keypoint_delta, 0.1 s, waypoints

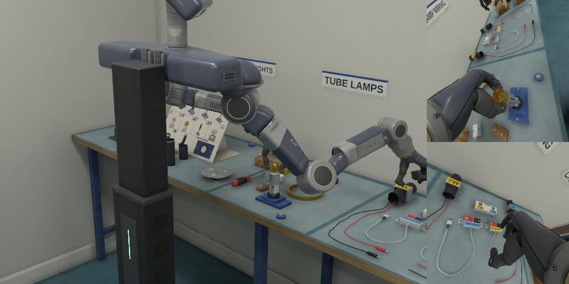R 637 665 1572, -1 100 0, 94 0 35, 34, tips 15 13 111, 15 81 112, 7 43 74, -10 40 66, -21 39 59. L 229 710 1860, 0 100 -1, -96 0 27, 32, tips 15 -22 124, 24 -69 126, 7 -70 125, -10 -43 56, -22 -42 51. Base. Camera 858, 0 31 95, 100 0 0

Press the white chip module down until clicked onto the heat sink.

R500500500496500498504500502t500500500i500500500m500500500r500500499l500500500 L499500499513499499489499506t500501500i500499500m500500500r500500500l500500500 B500501500
